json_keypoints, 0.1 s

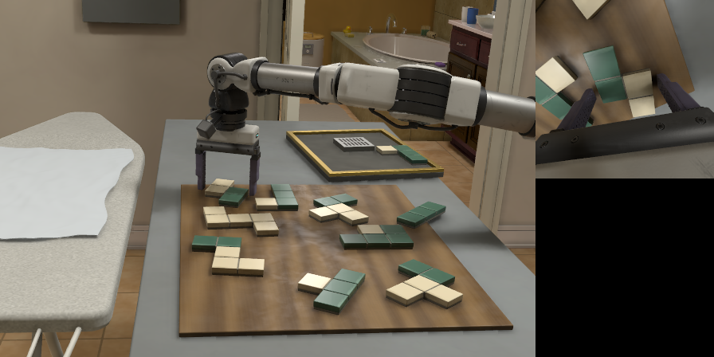R 857 -275 29, 0 0 -100, 89 -45 0, 92. Base. Camera 1121 1035 495, -24 -92 -32, -97 24 4
{"arm": {"points": [856.8, -274.6, 149.4, 806.5, -249.5, 29.3, 906.8, -300.3, 29.4]}, "base": [0.0, 0.0, 0.000]}

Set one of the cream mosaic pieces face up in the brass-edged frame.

{"arm": {"points": [856.7, -274.6, 149.1, 818.5, -255.7, 29.0, 894.7, -294.3, 29.2]}, "base": [-0.1, -0.1, 0.000]}
